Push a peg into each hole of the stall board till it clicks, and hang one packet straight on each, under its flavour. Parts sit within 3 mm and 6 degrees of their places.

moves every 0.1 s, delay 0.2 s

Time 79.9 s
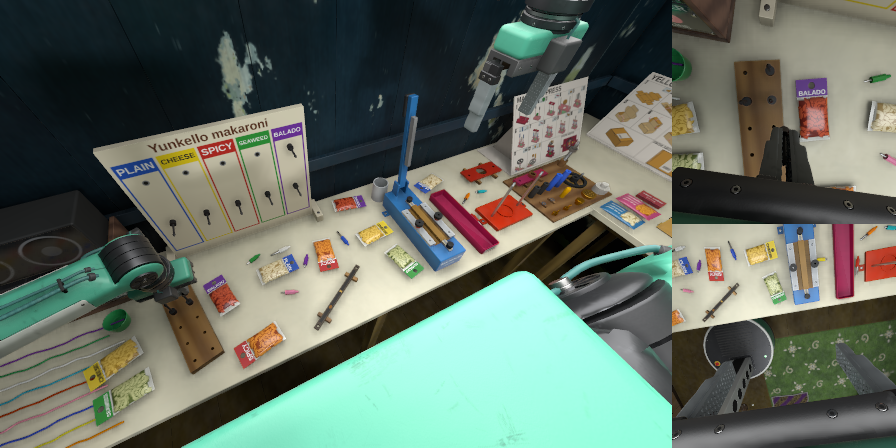C551 R563558358500600500590500544110e641517301 L408649329488596526590500543005e353584247

L526477529518500509500
L526478529518500509500
L526480529518500508500
L526481529518500508500
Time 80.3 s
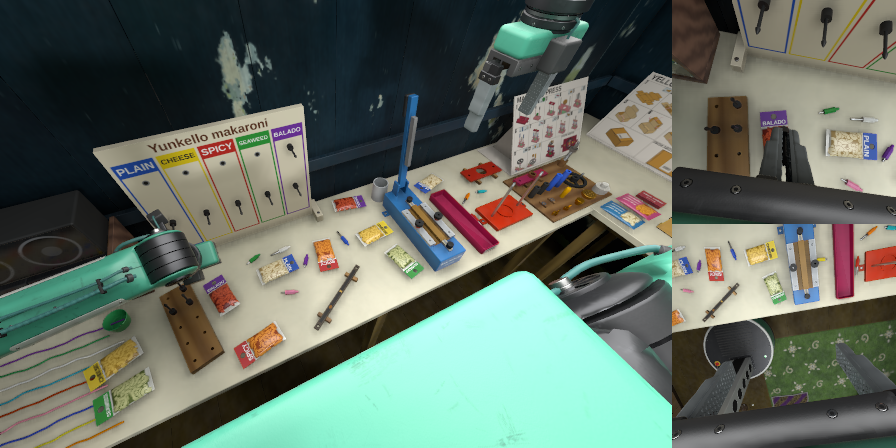C551 R563558358500600500590500544110e641517301 L419639342477584549590500543005e359585258

L526482528518500509500
L526481529518500509500e520503524
L525482530518500509500e521503523
L525481530518500508500e521502522
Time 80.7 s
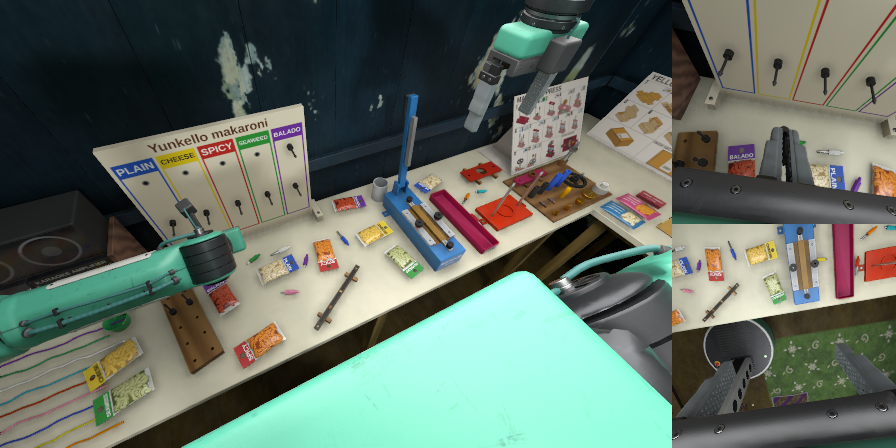C551 R563558358500600500590500544110e640517300 L428632352468568566590500543005e368588269

L526482530518500508500
L525480531519500509500
L525479531519500509500
L525478532518501509500
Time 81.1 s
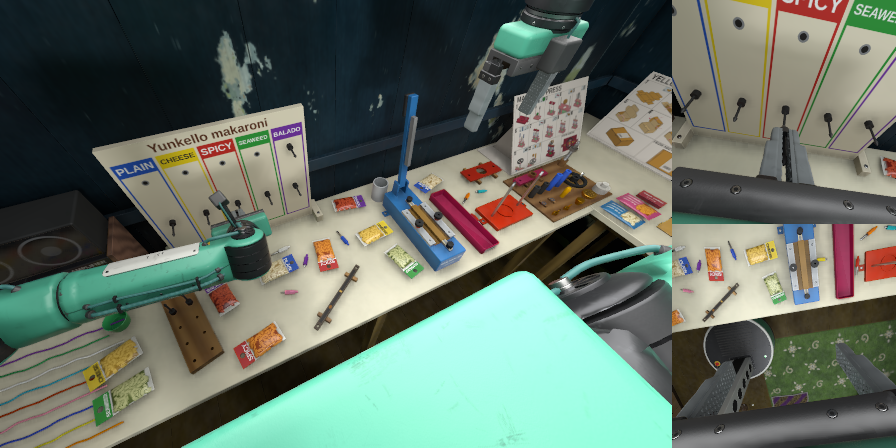C551 R563557358500600500590500544110e640517300 L439623367460541582590500543005e379589280

L524478533517501508500
L522479533516500507500
L517482530513500506500
L511487526509500505500
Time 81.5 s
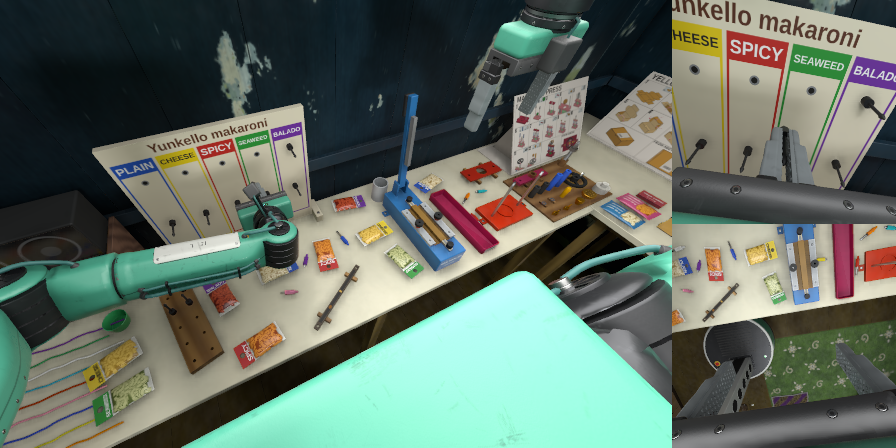C551 R563557358500600500590500544110e640517300 L448613381457513589590500543005e391589290

L504493518505500503500
L500497511
L500499505501501500500
hold
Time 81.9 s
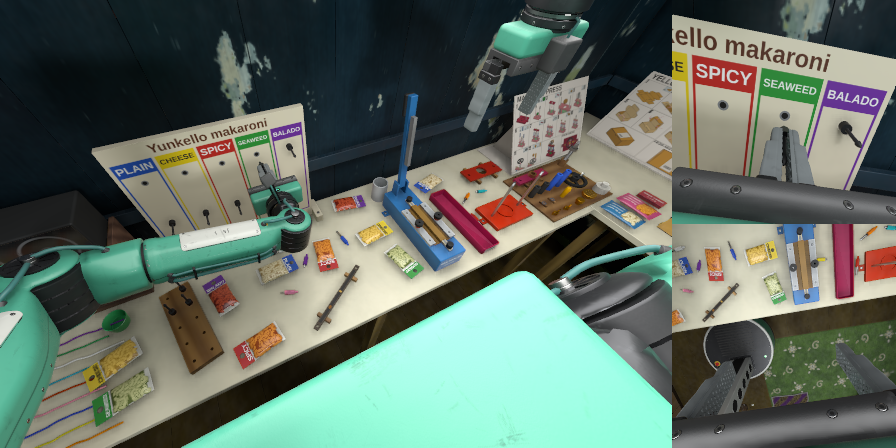C551 R563557358500600500590500544110e640516300 L451609390456501590590500544005e399587295

hold
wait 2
L500500502
L498500506
L497499509
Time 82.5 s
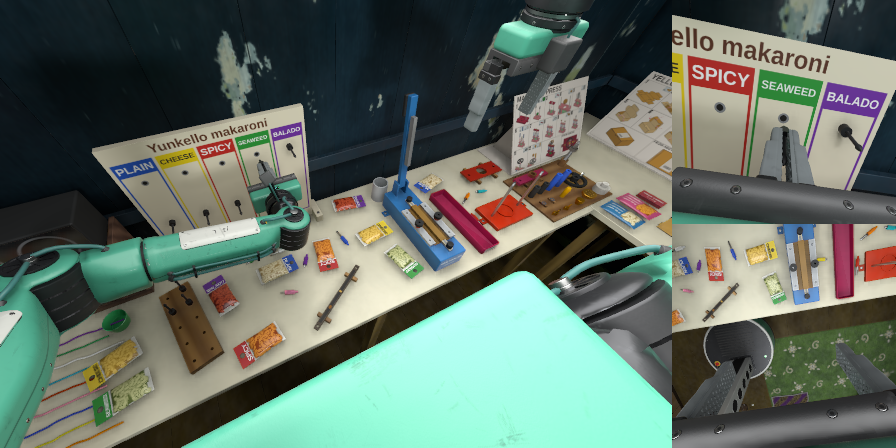C551 R563557358500600500590500544110e640517300 L451608392457500590590500543005e400587295

L496499511
L496499510e499496501
L497500509
L497500508
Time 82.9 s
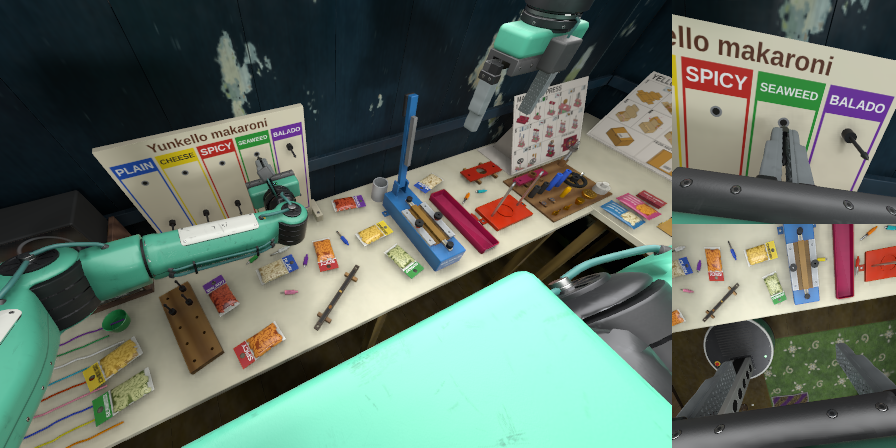C551 R563557358500600500590500544110e640517300 L449608396457500590590500543005e400586296

L497501508
L497500508
L497500509
L497500508
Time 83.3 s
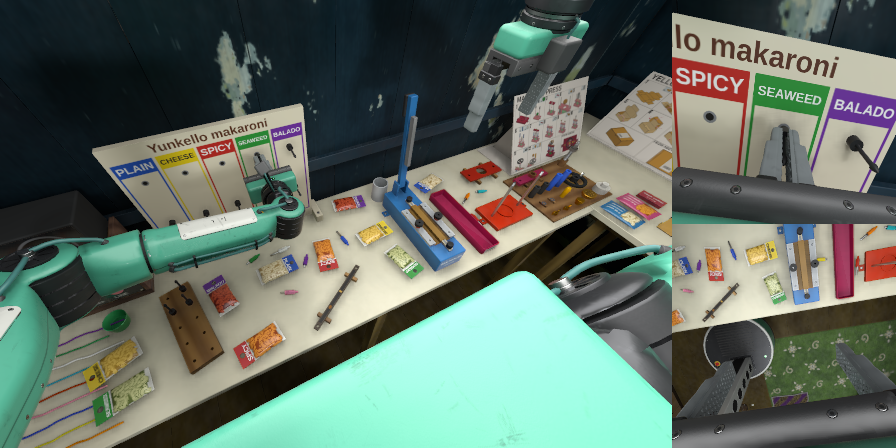C551 R563558358500600500590500544110e640517300 L448608399457500590590500543005e400585297

L497500508
hold
hold
hold
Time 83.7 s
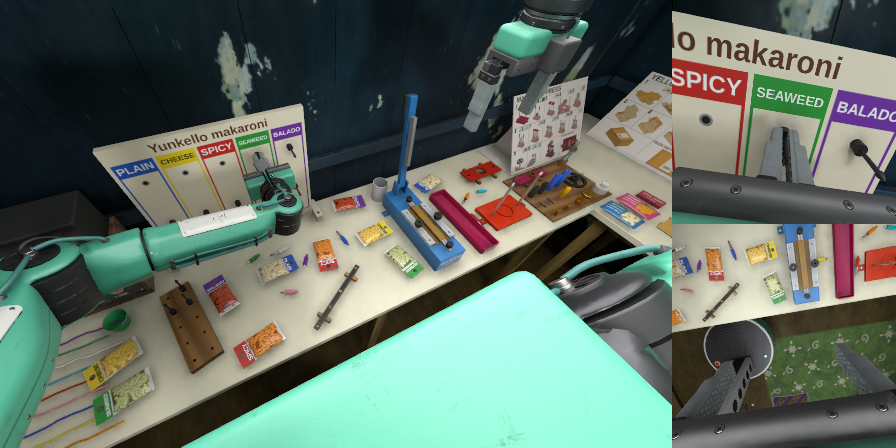C551 R563557358500600500590500544110e640517301 L447608402457500590590500543005e401585297

L500500503
L501500500500500501521
hold
hold
hold
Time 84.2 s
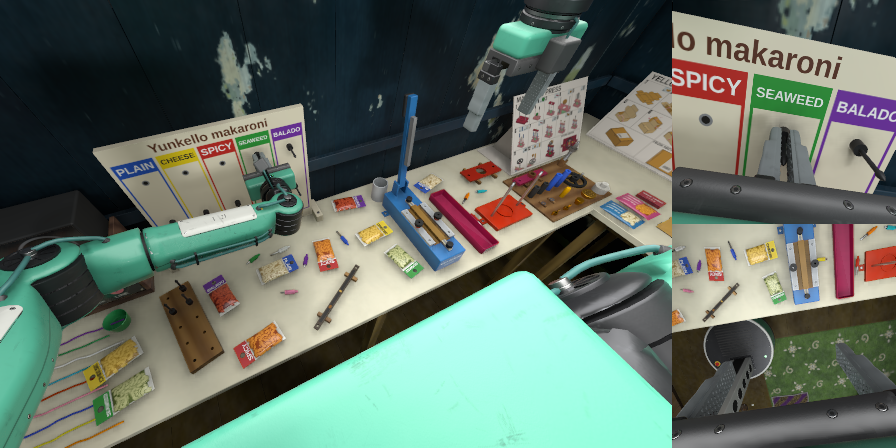C551 R563558358500600500590500544110e640516301 L447608401457500590590500543018e401585297

L502500497
L504500494
L506501490
L510501481
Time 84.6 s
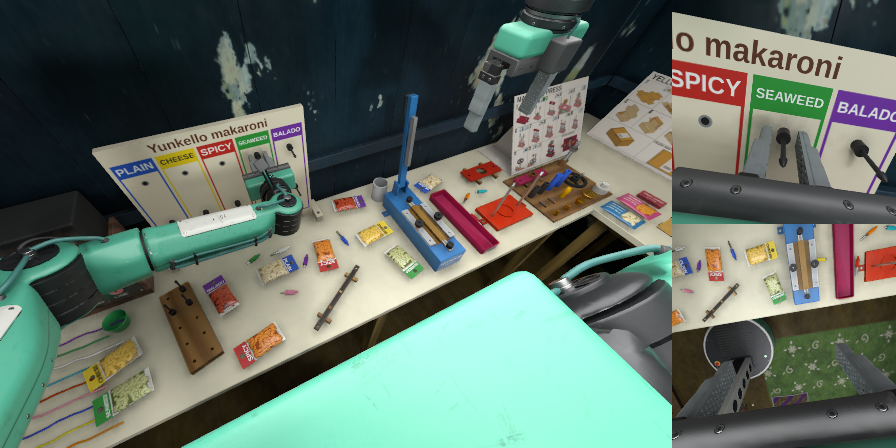C551 R563558358500600500590500544110e640517300 L447608401457500590590500543026e401585297

L514501471
L514503464498500499500e490505493
L510507461495500497500e487505491
L501512463491499496500
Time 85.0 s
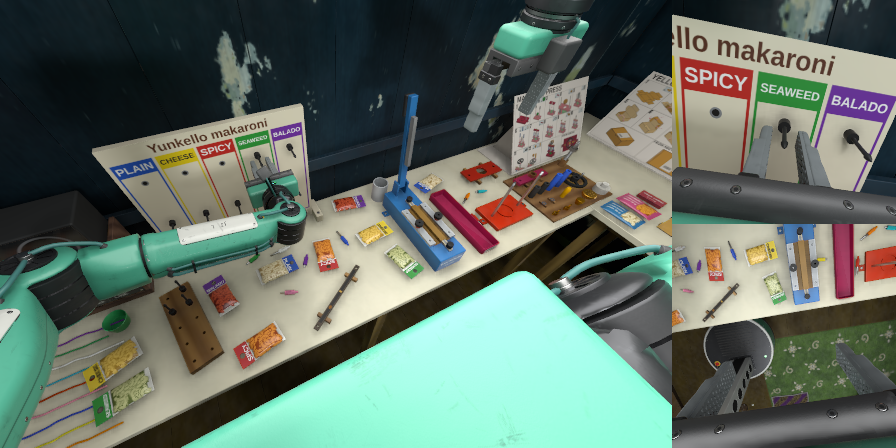C551 R563558358500600500590500544110e640517300 L450608394457500590590500543026e399587295

L492517467488499494500
L484520472485500493500
L480522474483500492500
L478521476483500492500
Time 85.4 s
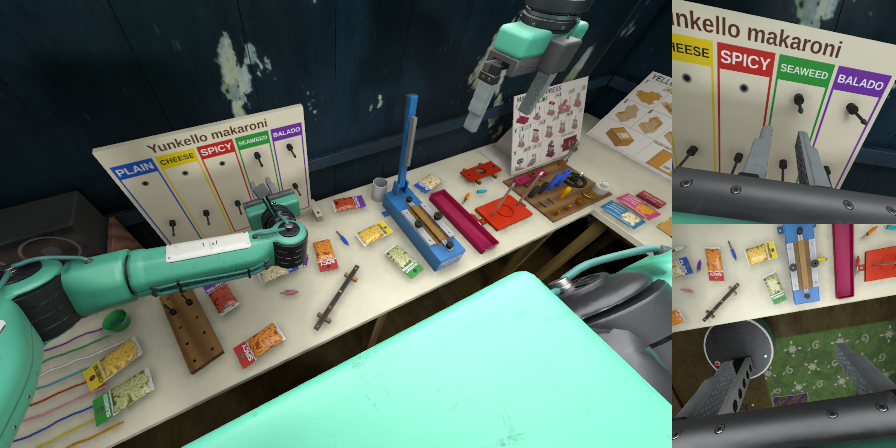C551 R563558358500600500590500544110e640517300 L451612380457510590590500543026e393589291

L478521477482500492500
L477521478482500492500
L477521478482500492500
L476521479483500492500
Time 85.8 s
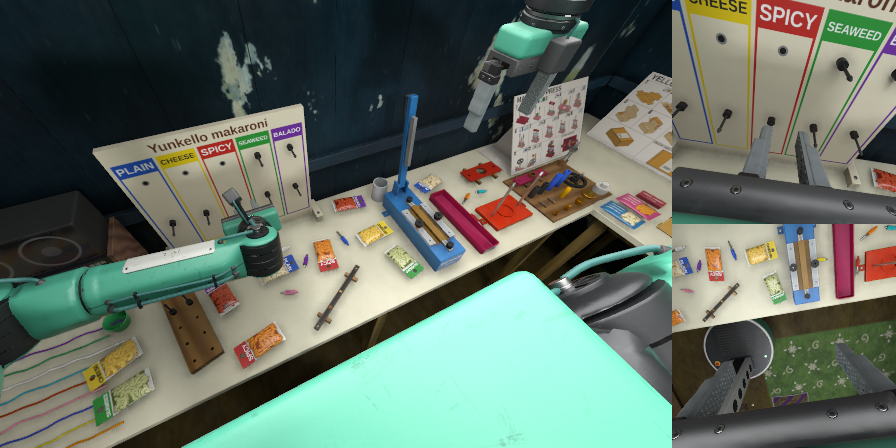C551 R563558358500600500590500544110e640517300 L441622368461540583590500543026e382590283

L477520479483500492500
L476520480482499492500
L476521480482500492500
L476521480482500492500
